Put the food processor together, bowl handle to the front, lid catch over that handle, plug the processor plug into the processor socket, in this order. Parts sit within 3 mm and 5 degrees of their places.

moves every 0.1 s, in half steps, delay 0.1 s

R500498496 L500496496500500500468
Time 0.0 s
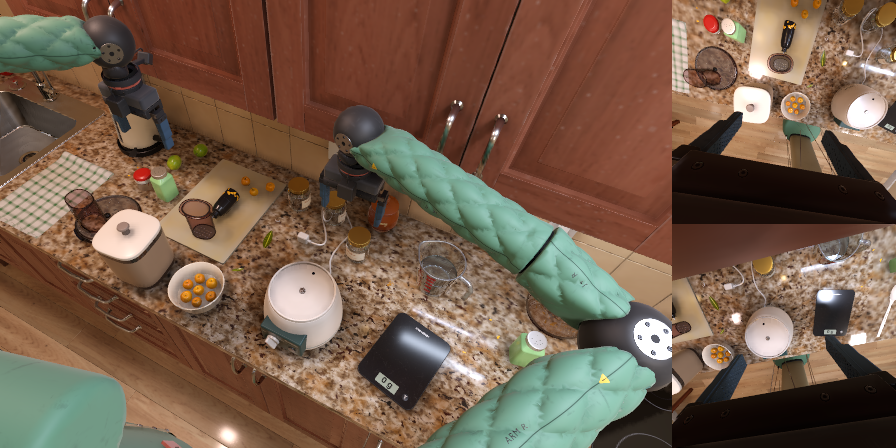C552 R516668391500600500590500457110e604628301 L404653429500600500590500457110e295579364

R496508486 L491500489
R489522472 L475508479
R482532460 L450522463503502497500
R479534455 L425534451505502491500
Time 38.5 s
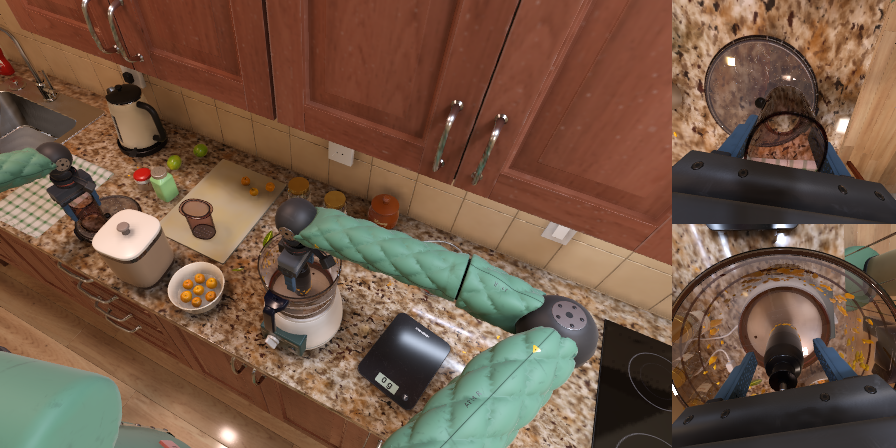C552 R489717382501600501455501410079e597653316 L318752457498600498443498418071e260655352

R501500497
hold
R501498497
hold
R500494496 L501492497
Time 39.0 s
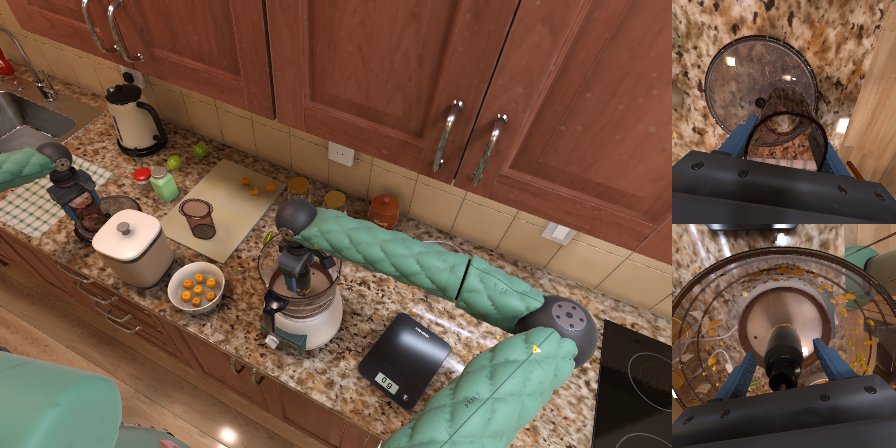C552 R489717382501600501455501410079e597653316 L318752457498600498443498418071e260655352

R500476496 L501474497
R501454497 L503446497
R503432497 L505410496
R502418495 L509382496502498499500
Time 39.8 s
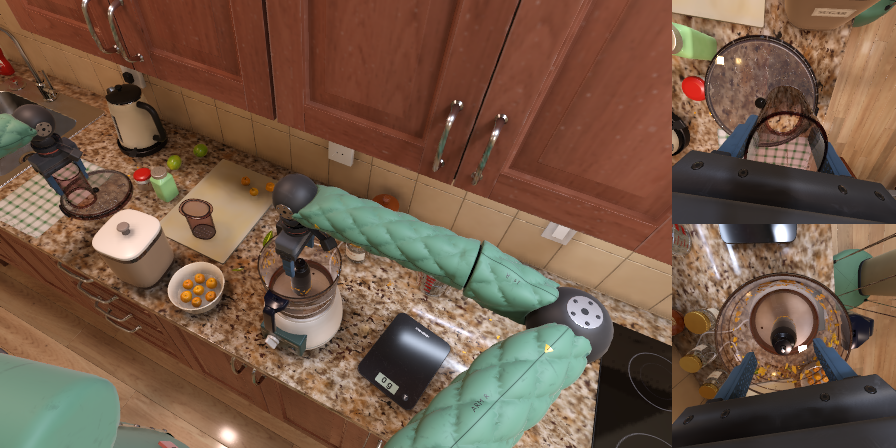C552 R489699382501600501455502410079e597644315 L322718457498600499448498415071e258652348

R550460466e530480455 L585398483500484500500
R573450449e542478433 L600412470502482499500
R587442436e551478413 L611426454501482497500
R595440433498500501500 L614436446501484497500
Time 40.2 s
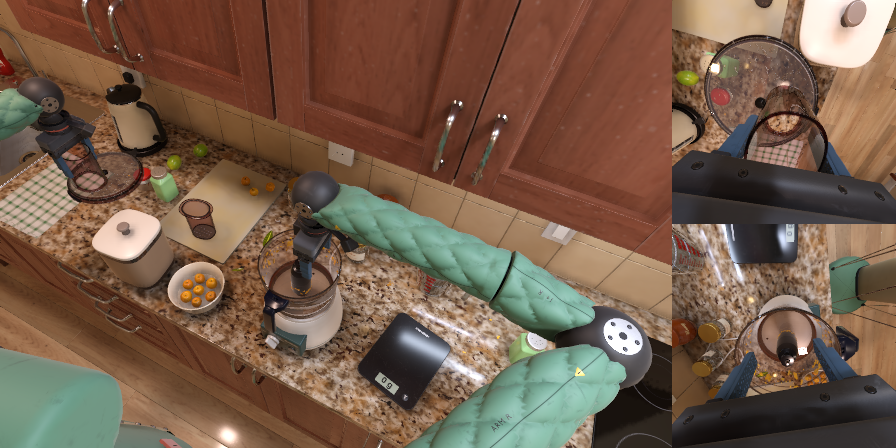C552 R501690375500600501456501410079e604640304 L340699453498600499458498409071e261653354

R596442432 L614450441499486498500
R595444434 L616458441499488498500
R593446438e535488398 L613464440499490498500e536490559
R593448438 L615466439499492498500e542488562
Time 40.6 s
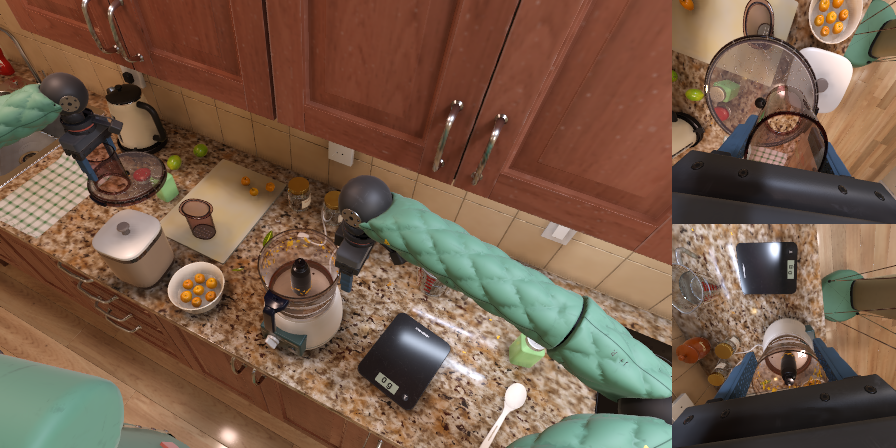C552 R523677359500600501456501410079e617636274 L366689440499600499468499405071e267653364

R591448439 L627462427e552488571
R587452440 L629466426502498499500
R567464454 L616474432
R541476470497500499500 L613476435
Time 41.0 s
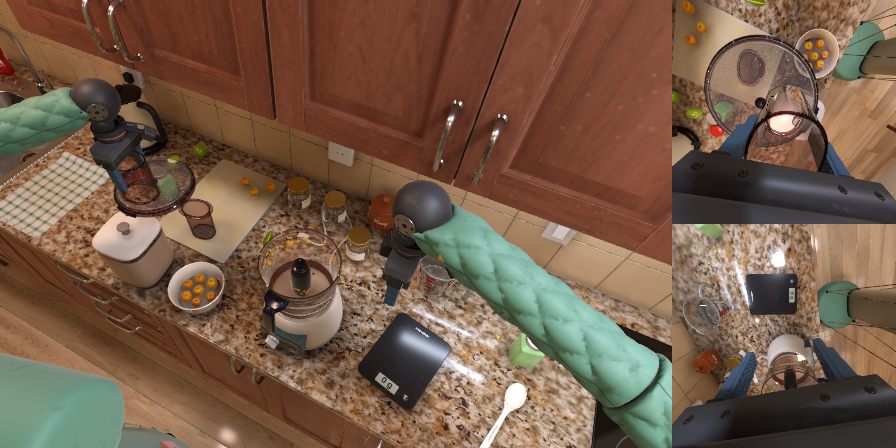C552 R540668348500600501455501410079e621635256 L388683427500600499471499404071e274651373

R520488486 L613478435e579494581
L613480435e588490583
R499498498 L617482433e595490584
L618482431e604488582
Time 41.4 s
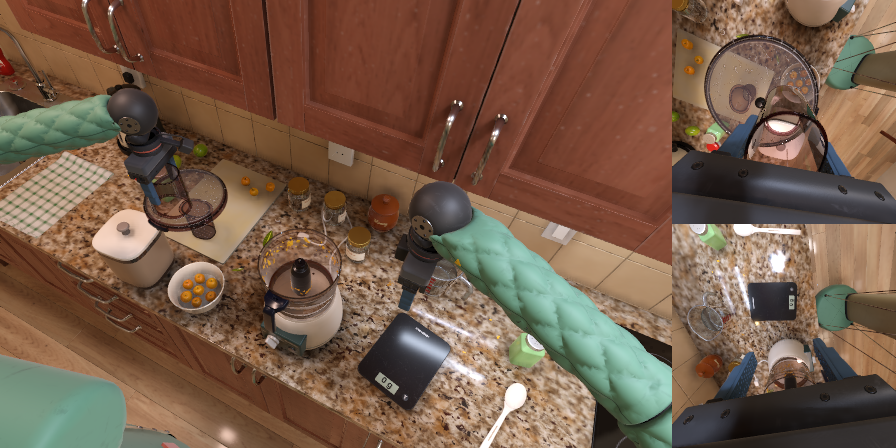C552 R543666346500600500456500410079e622636250 L413679413500600499471499404071e289650389

L618482431
L615482430
L616484432502500499500
L618488431e634484566
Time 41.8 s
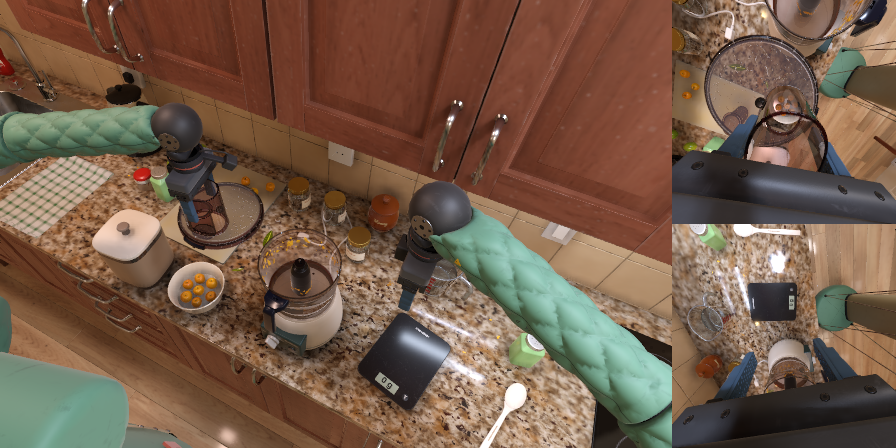C552 R544666345500600500455500410079e622636250 L438676399500600499471499404071e311647405

L617490433e637484559
L613490435e637488550
L613494435e640490542
L608496438e636494533
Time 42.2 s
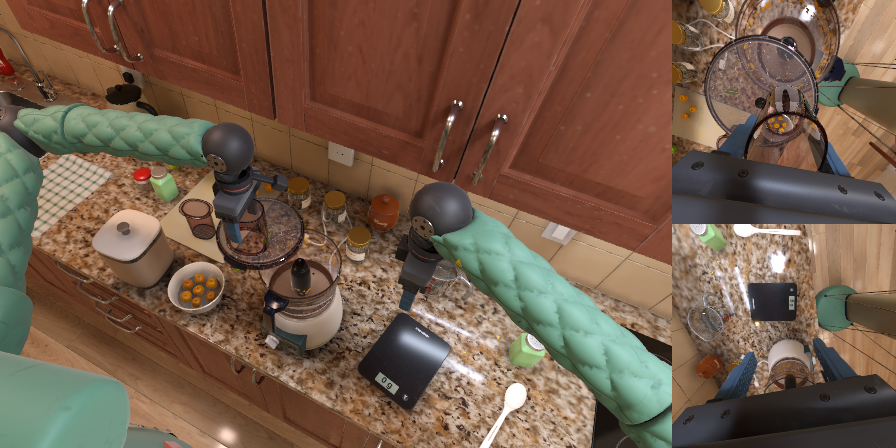C552 R544666345500600500456500410079e622635250 L463675384499600500471500404071e341643417

L593498444e618496523
L571502459e592500513
L543504474
L517506488
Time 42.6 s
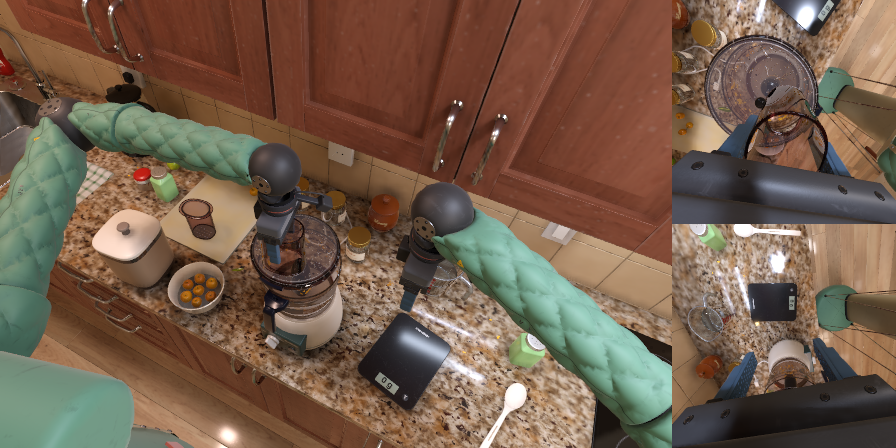C552 R544666345500600500456500410079e622635250 L482676374499600500471500404071e366640422

L501504497
L496500500
hold
hold
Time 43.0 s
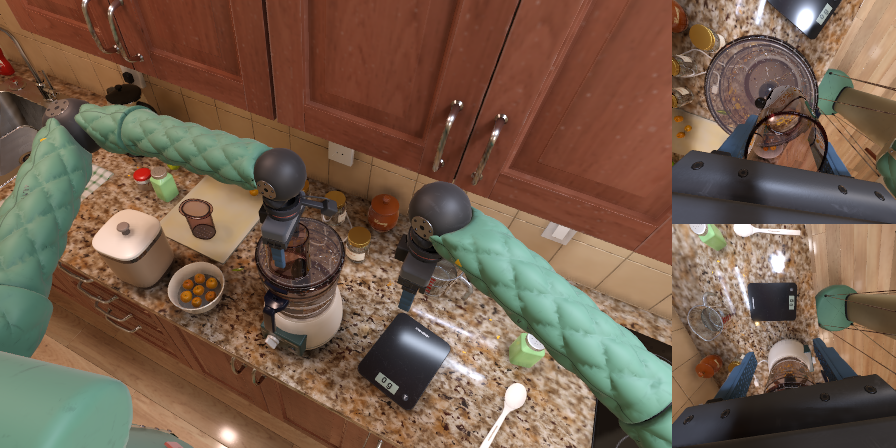C552 R543666345500600500456500410079e622635250 L483677373500600500471500404071e369641422

hold
hold
R494496501 L495496498
L491496500
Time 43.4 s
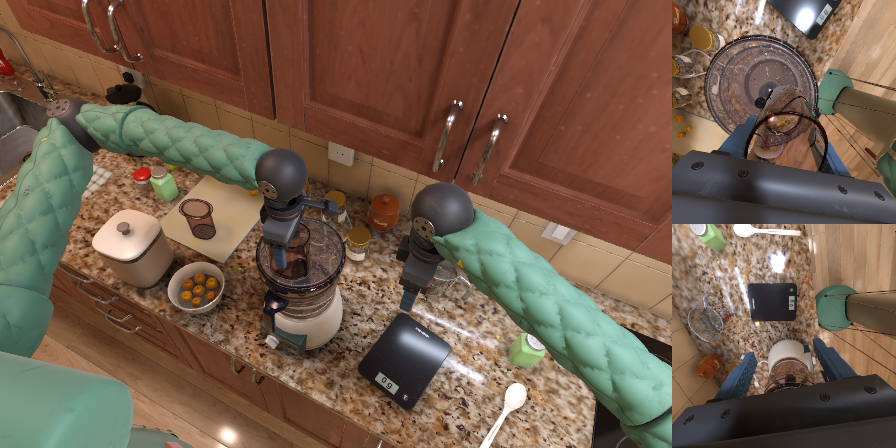C552 R544666345500600500455500410079e622636250 L484677373500600500471500404071e370641422

hold
hold
hold
R497498497
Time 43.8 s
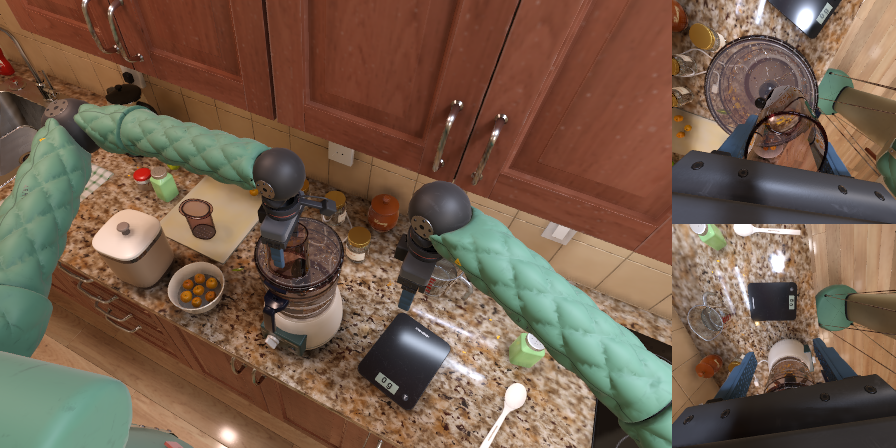C552 R543666346500600500456500410079e622635250 L483677373500600500471500404071e369641422

L497502497
L495516498502500499500
L495524498502502499500
L495524498
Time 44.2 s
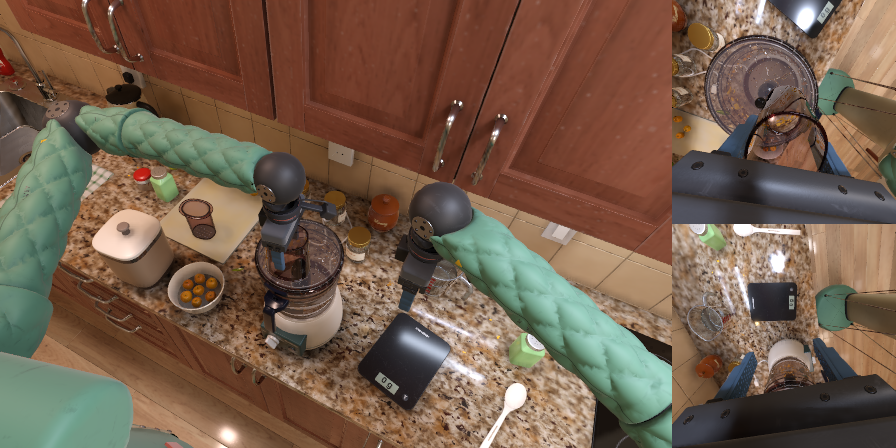C552 R544666345500600500455500410079e622635250 L483680373500600500471500404071e369642422

L495522498
L497518497
L497516497
L497514497
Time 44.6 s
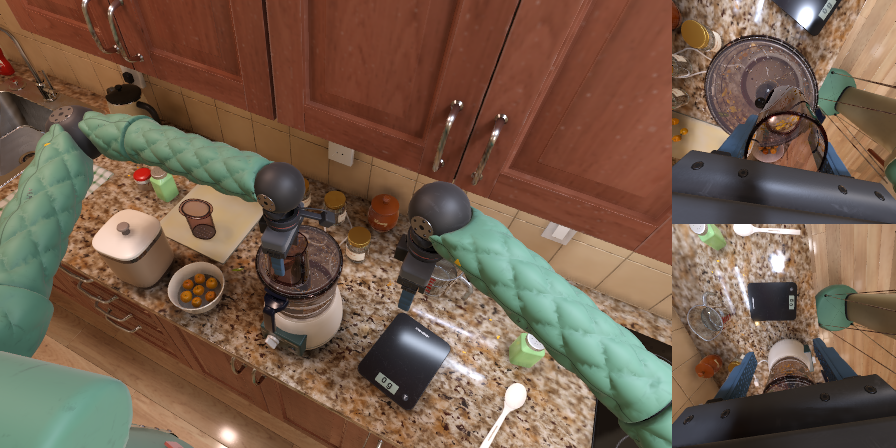C552 R543666346500600500456500410079e622635250 L483685373500600500470500405071e368646422

L497514497
L497518499
L497522499
hold
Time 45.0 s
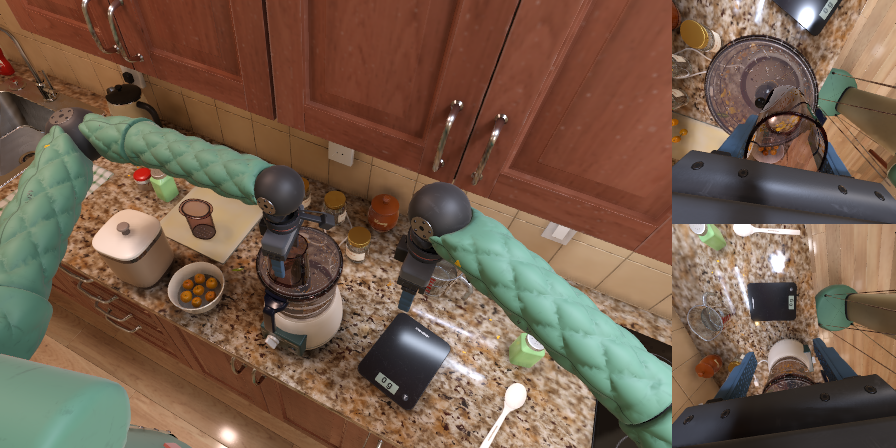C552 R543666345500600500456500410079e622635250 L483686373500600501470501405071e368647422

hold
L497508497
L498496496502500499500
L498494496
L498492496
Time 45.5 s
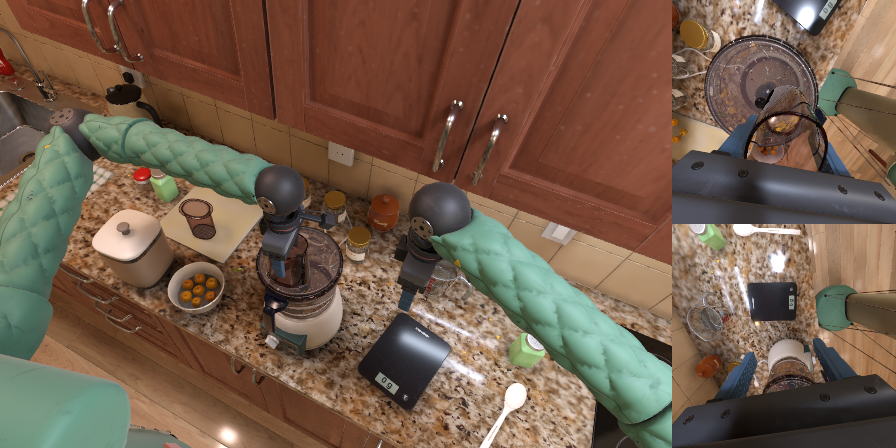C552 R543667346500600500456500410079e622636251 L483686373500600500470500405071e368647422

L497492497
hold
hold
hold
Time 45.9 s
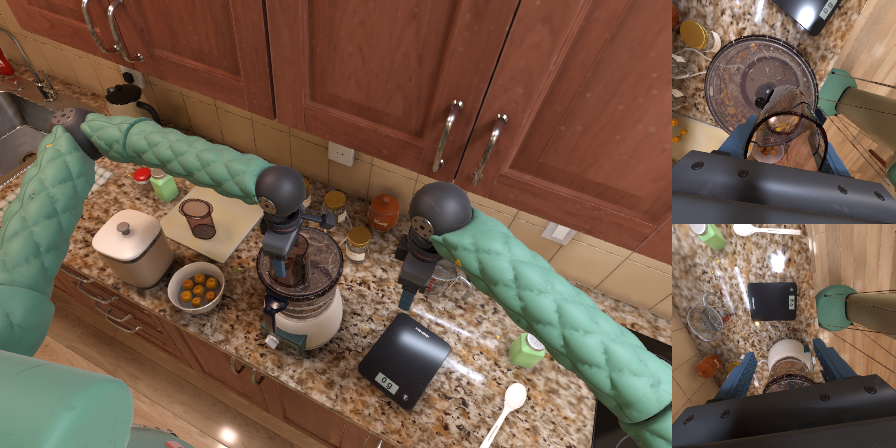C552 R544666346500600500455500410079e622635250 L483686373500600501470501405071e369647422

L497496499
L497498499500500500529
hold
hold
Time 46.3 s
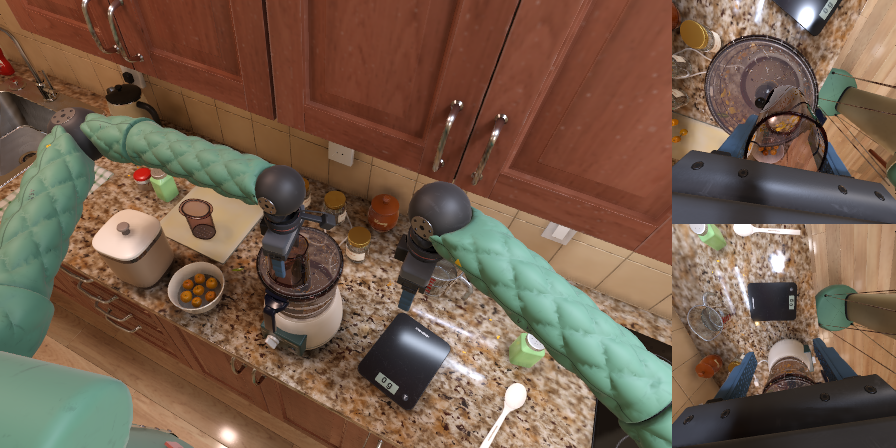C552 R543666345500600500456500410079e622635250 L483686373500600501470501405071e369647422

hold
hold
hold
R496496500 L496496500
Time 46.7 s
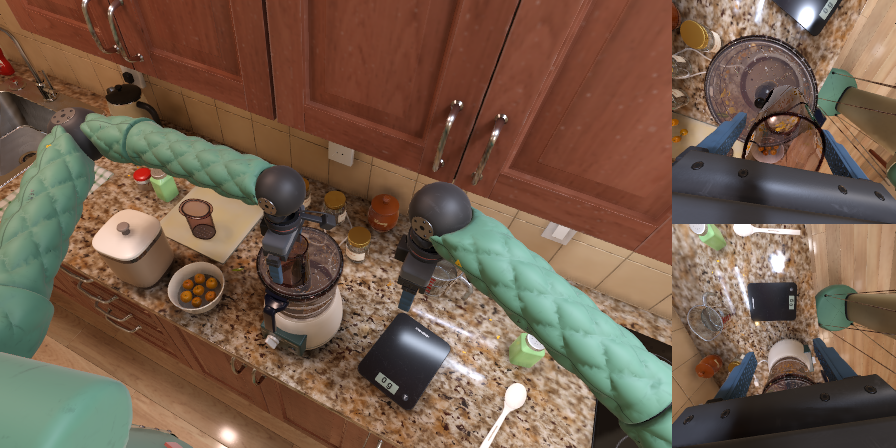C552 R543666345500600500455500410079e622635250 L483686373500600501470501405100e369647422

L496476500
L497454497e500474500
L497436497
L497432497500500500505
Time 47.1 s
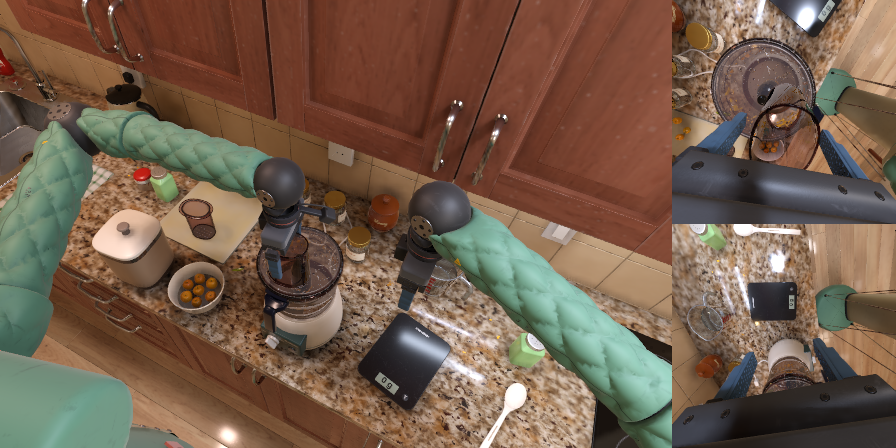C552 R543666346500600500456500410079e622635251 L483680373500600501470501405100e369643422

L495450498
L487472501
L463494510
L436512518
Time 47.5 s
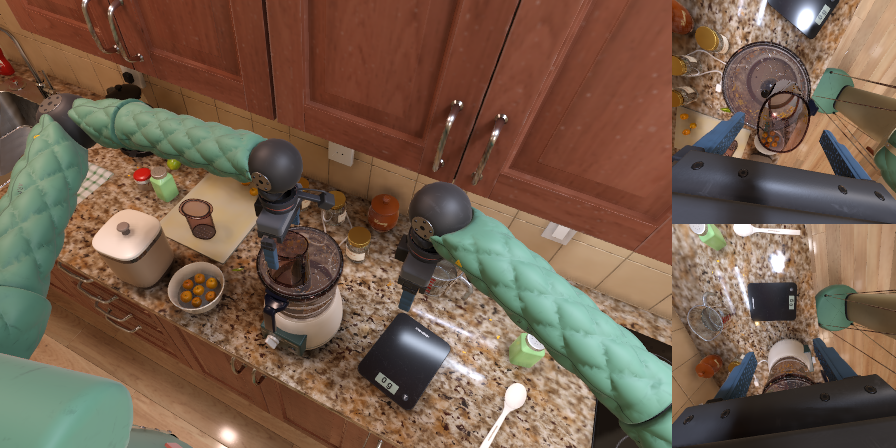C552 R544666345500600500456500410079e622636251 L481671373500600501470501405105e368638422

L408528529
L391540541e376542480
L395550554e373544472
L403556566e379542465
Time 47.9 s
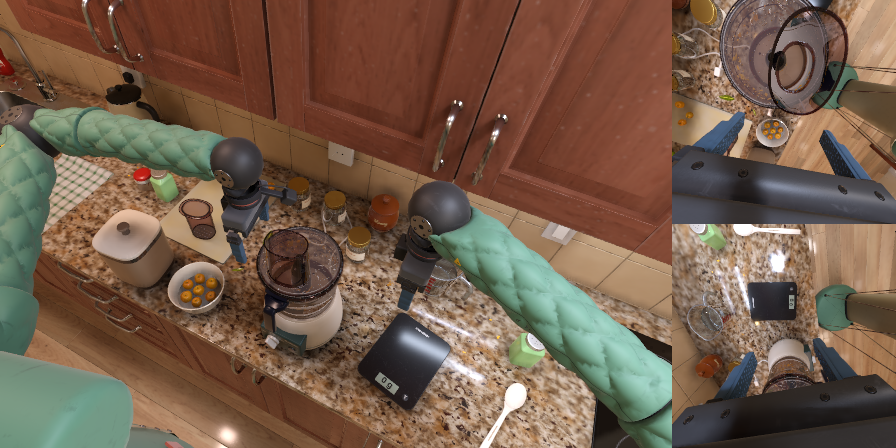C552 R543666346500600500456500410079e622635251 L462678381501600501470501405105e347643419

L417562578500502500500
L426562584
L431562589
L431562591
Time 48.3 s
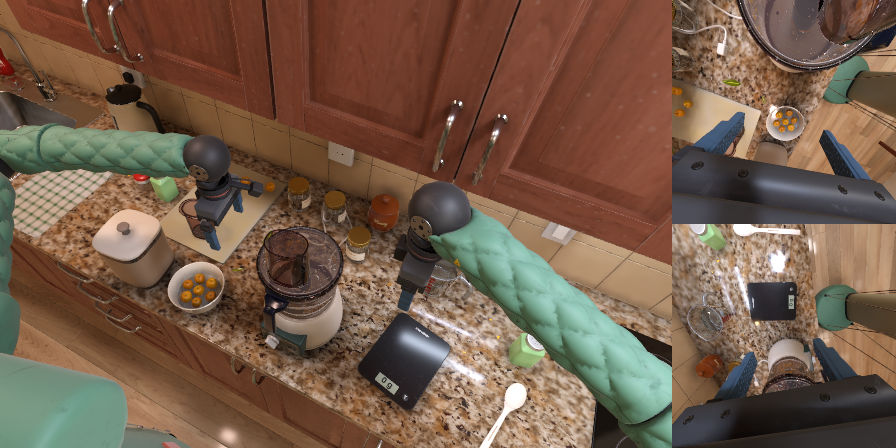C552 R543666345500600500455500410079e622635250 L445692399501600500469500405105e322652410

L431564591
L432566592501500502500e448524469
L433564590e462516474
L432564588e464518475
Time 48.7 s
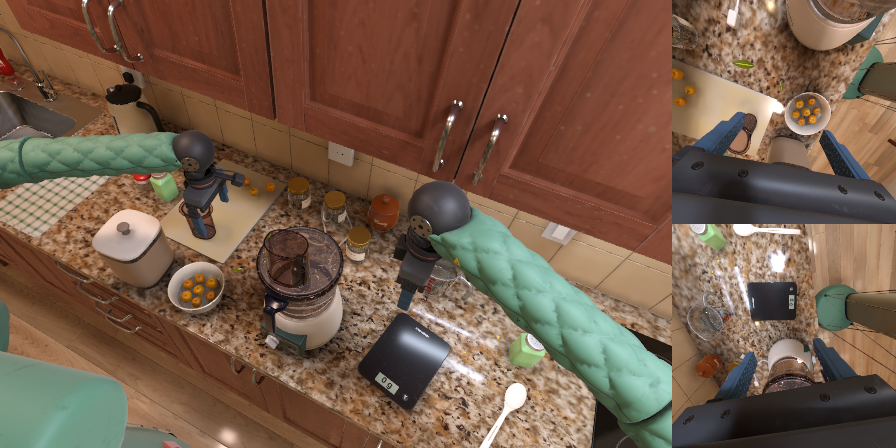C552 R543666346500600500455500410079e622635250 L430706419500600500469500405105e307658402

L434564587e470518478
L434564587
L433564585
L434564581500500500500
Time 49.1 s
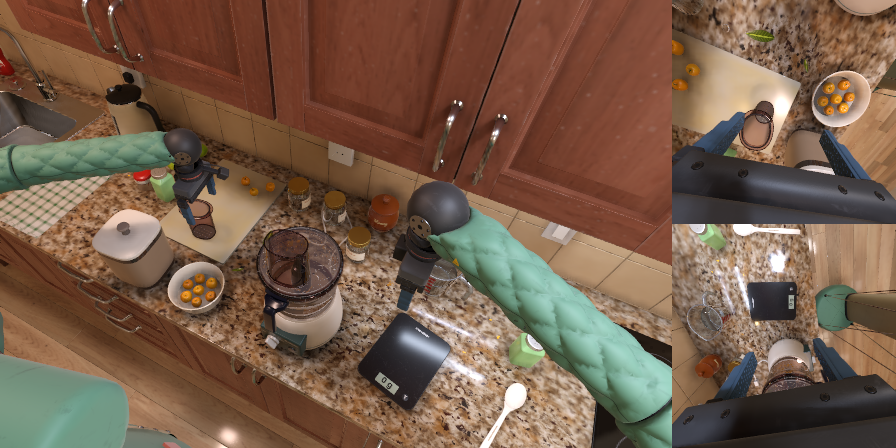C552 R543666346500600500456500410079e622636251 L414723441500600500469500405105e296663394

L446554564
L459544550
L480532524
L493522508
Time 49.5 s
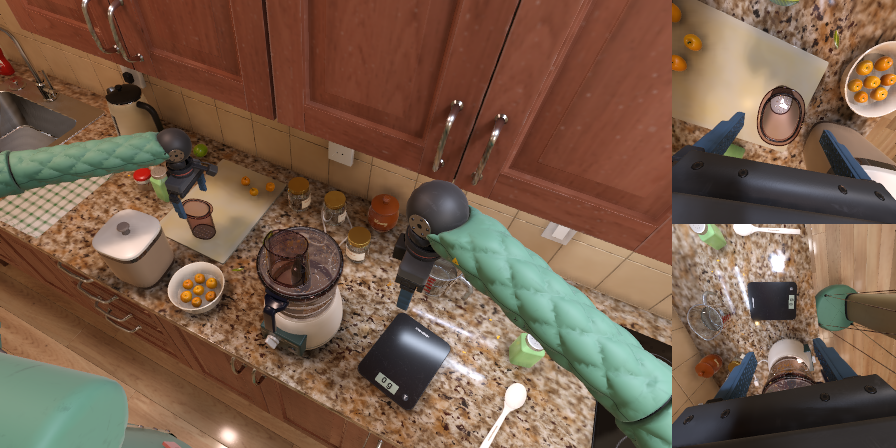C552 R543666346500600500456500410079e622636250 L405734452500600499469499405105e294665392

L500510500
hold
L503496497
hold
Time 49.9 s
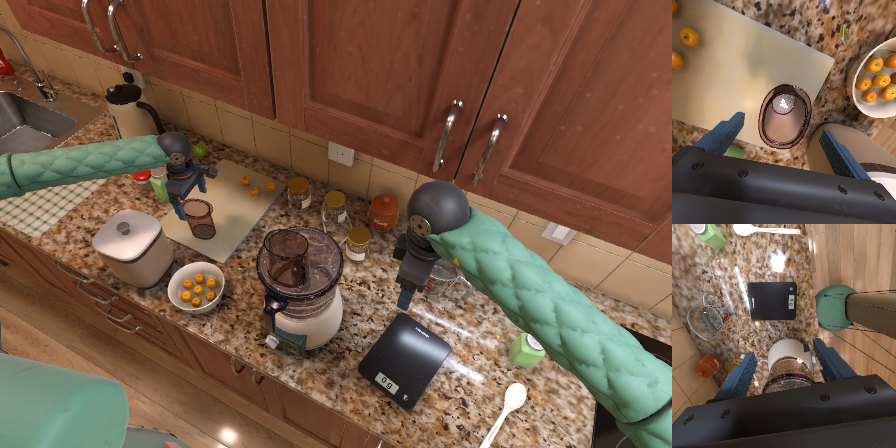C552 R543666346500600500456500410079e622636250 L405736452500600500469500405105e294666392

hold
hold
L503496497
L505496496
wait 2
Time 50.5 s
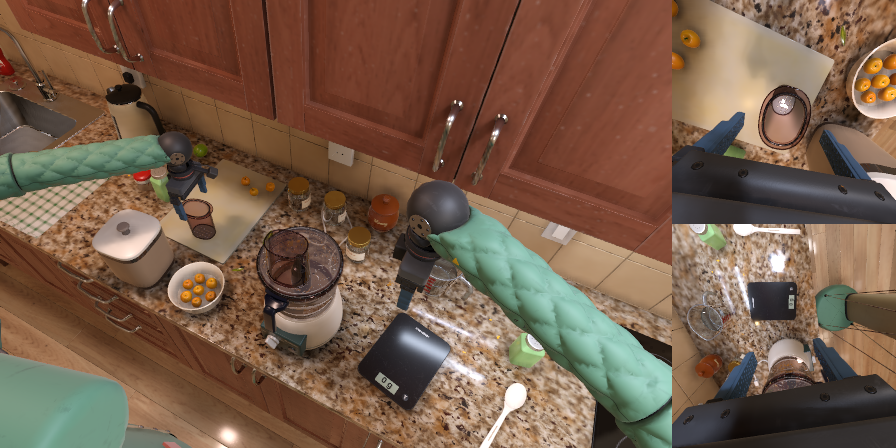C552 R543666346500600500456500410079e622636250 L405735452500600500469500405105e294666392

hold
L501512497
L501530497e513508509
L500536496e516508510
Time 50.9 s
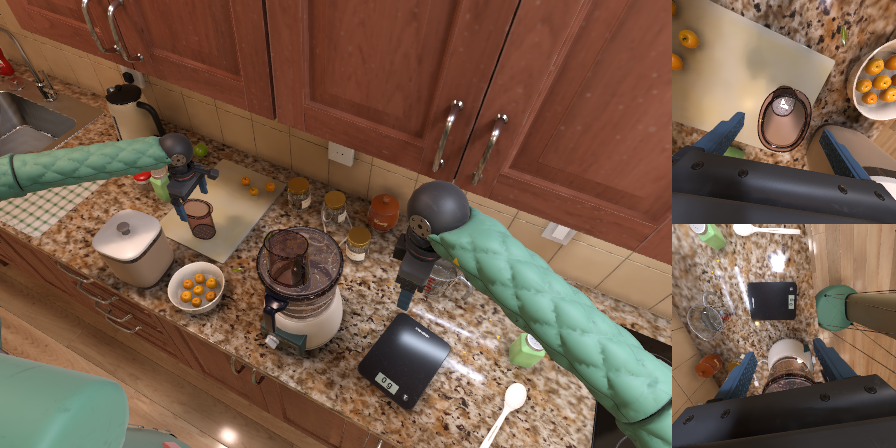C552 R543666346500600500455500410079e622636250 L405739452500600500469499405105e295667393

L501532497502500499500
L501526497
L500518496
L501506497
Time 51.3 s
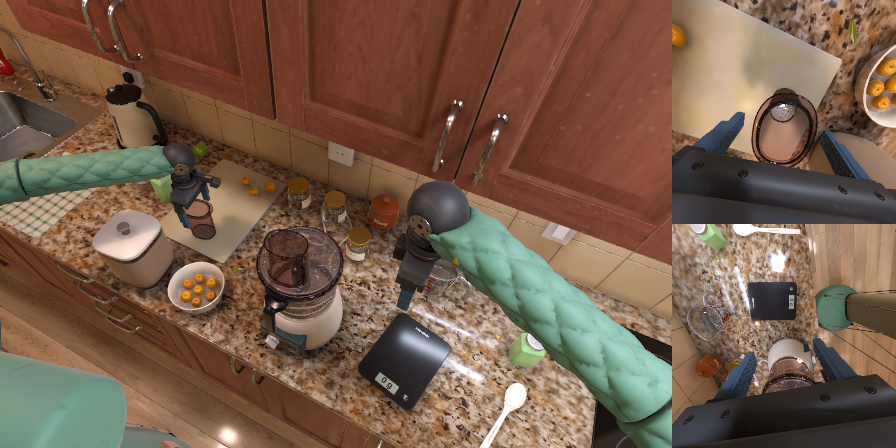C552 R543666346500600500455500410079e622635250 L405745452500600500469500405105e295668393

L501500497
hold
L501496497500500500460
L501496497500500500460
L501496497500500500460
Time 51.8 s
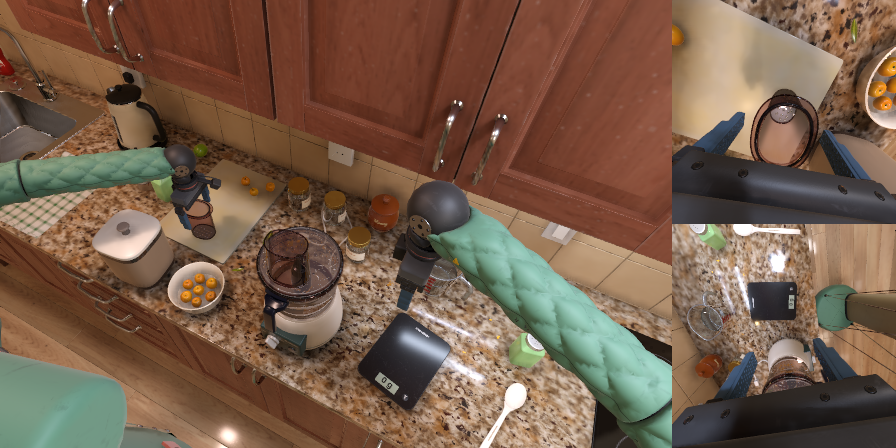C552 R543666346500600500456500410079e622635250 L406746452500600500469500405090e295668393

L501496497500500500460
L499496498500500500460
L499496498500500500490
L501496497500500500490
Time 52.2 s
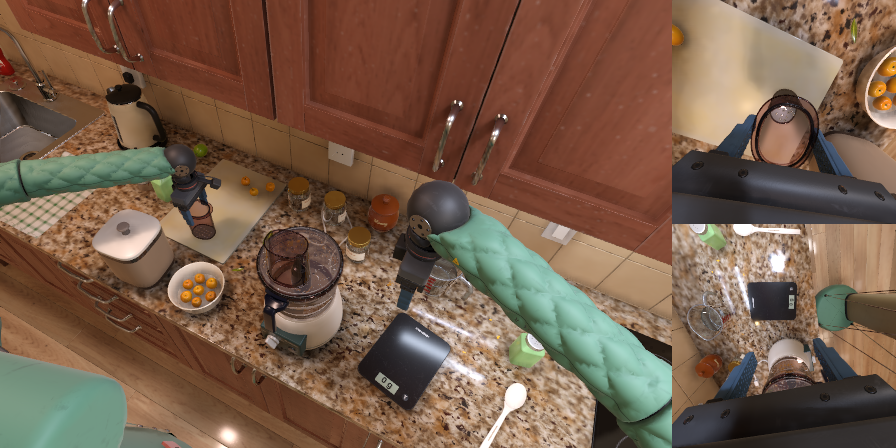C552 R543666346500600500456500410079e622635250 L405746452500600500469500405074e295668393

L501496497500500500490
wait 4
L500480496
L502462495
L508454488
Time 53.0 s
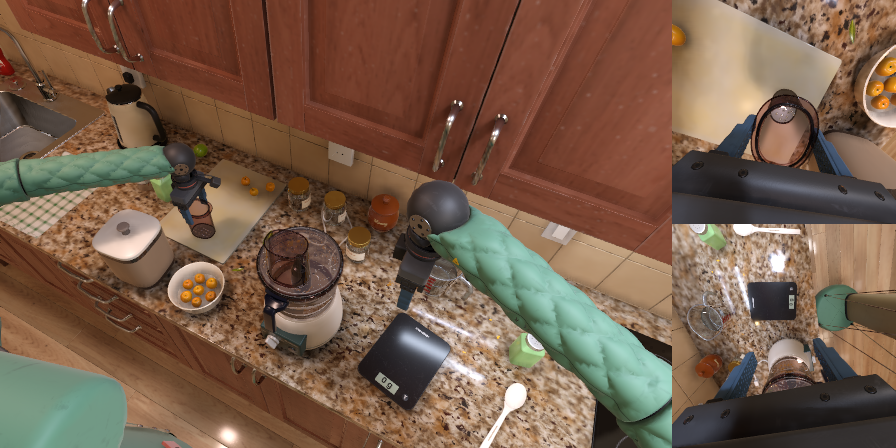C552 R543666346500600500456500410079e622635250 L406742452500600500469500405074e295667392

L518450476
L535434460
L548416445
L556400435e526476523
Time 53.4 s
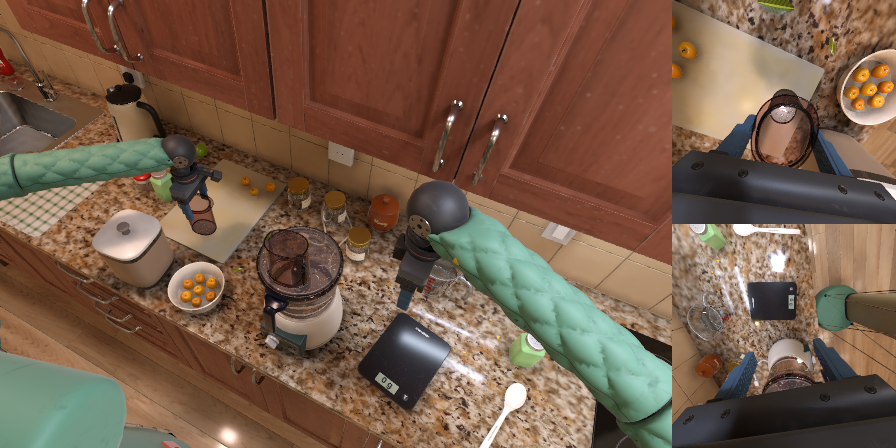C552 R543666346500600500455500410079e622635250 L411732446500600500469500405074e295666393

L557398432e532474527
L558396434e538476531
L558394434e544474535
L556392435
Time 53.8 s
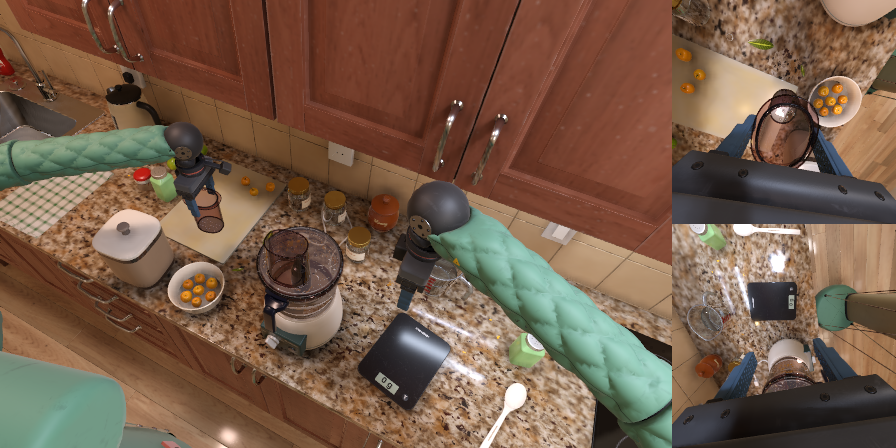C552 R543666346500600500455500410079e622635250 L422710432500600500469500405074e299660397

L556392435
L554392436
L554392436
L554390436e568454537
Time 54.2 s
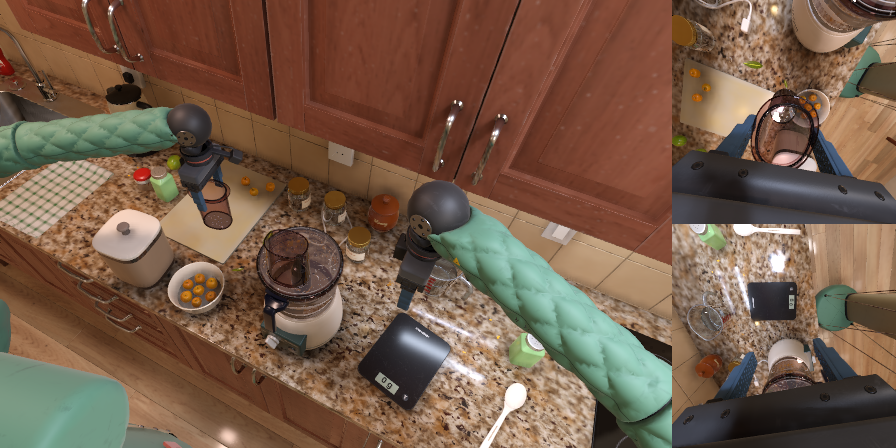C552 R543666346500600500456500410079e622636250 L434688419500600500469500405074e308653403

L555390438e571446536
L553392438
L555392438
L559392438
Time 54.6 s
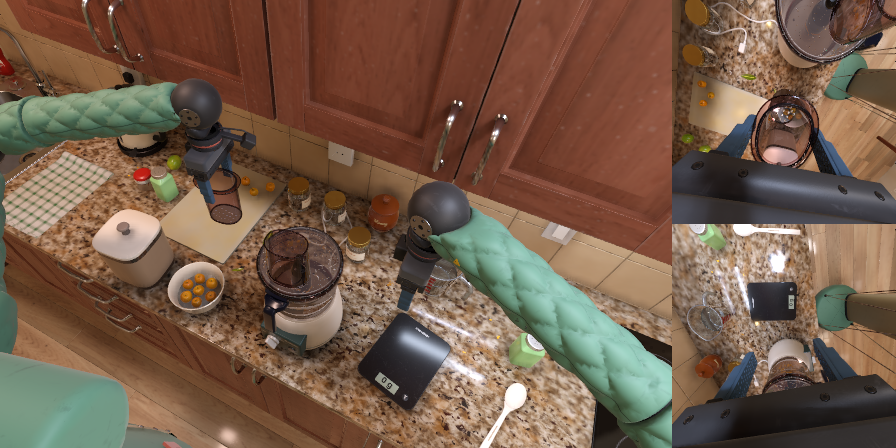C552 R543666346500600500455500410079e622635250 L447662404500600500469500405074e325640411

L563400436
L571410428e598442526
L580426424e607440522
L587448421
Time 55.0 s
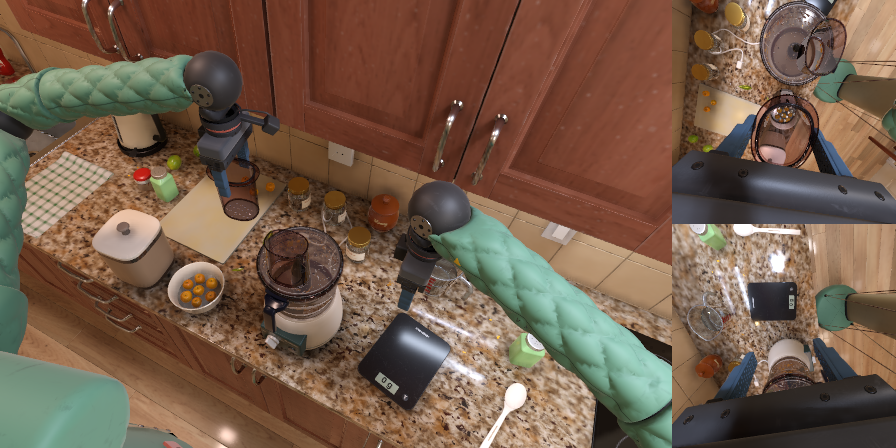C552 R543666346500600500456500410079e622635250 L460646392500600500469500405074e340630415

L594470417e622462517
L583492427e597450504
L565508444e567456498
L536512464e544482500
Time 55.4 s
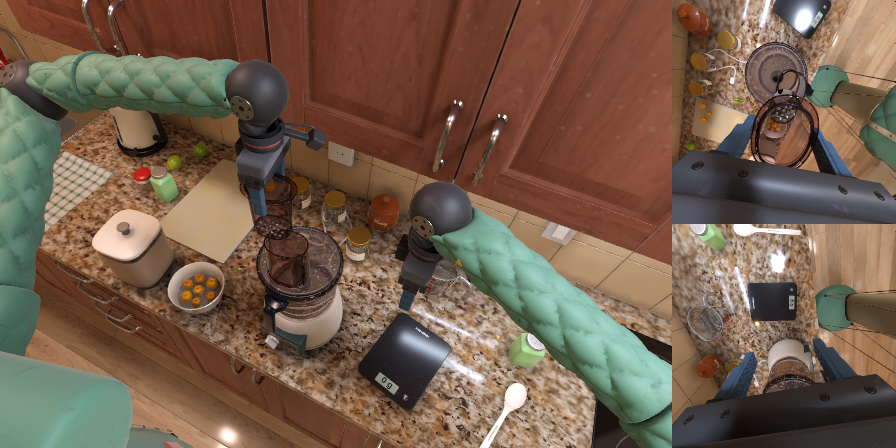C552 R544666346500600500456500410079e622635250 L479641376499600500469500405074e362618417

L510514484e521506503
L497510497
hold
hold
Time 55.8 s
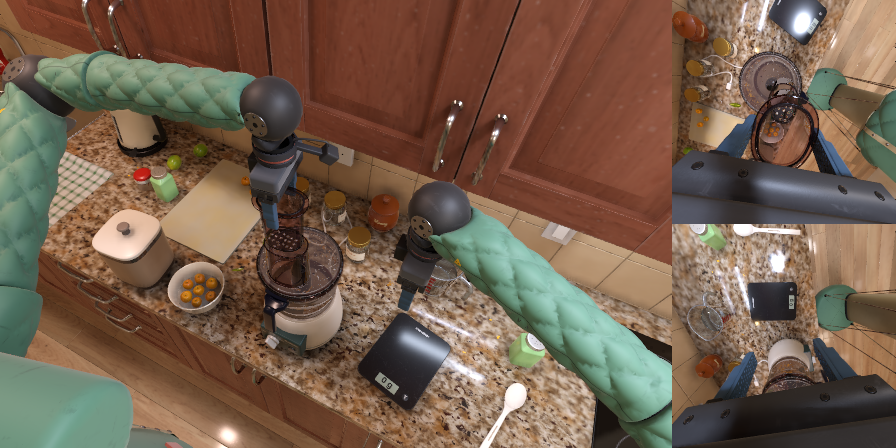C552 R543666346500600500456500410079e622635251 L482644373500600500469500405074e367615417

L499496498
L501498497
L500506500
L498518501
